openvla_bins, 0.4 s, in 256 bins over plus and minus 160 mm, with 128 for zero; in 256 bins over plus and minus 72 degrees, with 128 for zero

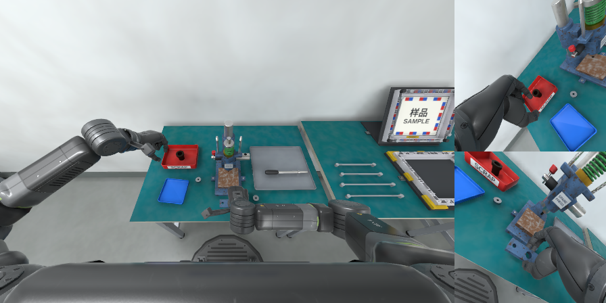R 23 215 634, 0 61 79, -3 -79 61, 26, tips 15 27 123, 23 68 125, 7 68 124, -10 41 57, -22 41 52. L -254 10 587, 0 61 79, -34 75 -57, 17, tips 15 -25 124, 15 -69 125, 7 -43 74, -10 -40 66, -22 -39 59. Base. Head 0 52. Camera 1444, 0 -61 -79

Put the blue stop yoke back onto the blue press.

155 64 93 128 119 116 27 128 128 128 128 128 128 128 128 128 128 129 127 128 128 128 128 128 128 128 128 128 44 128 128 128 128 128 128 128 128 128 128 128 128 128 128 128 128 128 128 128 128
